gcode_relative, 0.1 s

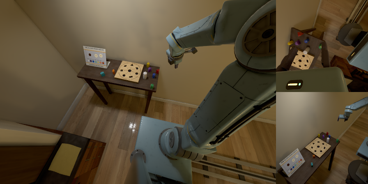R 478 65 277, 20 -28 -94, -82 -57 0, 72. Camera 5 200 699, 48 11 -87, 23 -97 0

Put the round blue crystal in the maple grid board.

G91 G1 X1.4 Y11.6 Z-0.2 A-1.4 B-1.1 C4.1 S72.0
